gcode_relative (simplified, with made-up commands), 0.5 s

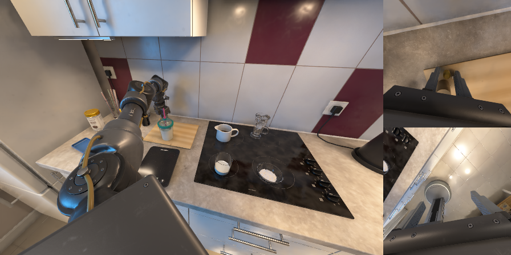R 409 -287 350, 0 0 -100, 0 -100 0, 110. L 465 789 20, 17 3 -98, 20 -98 0, 33. Base. Head 50 36. Camera 107 67 520, 52 62 -59, 77 -64 0

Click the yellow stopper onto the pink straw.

T2 G91 G1 X0.0 Y0.0 Z0.0 A0.0 B0.0 C0.0 S7.2
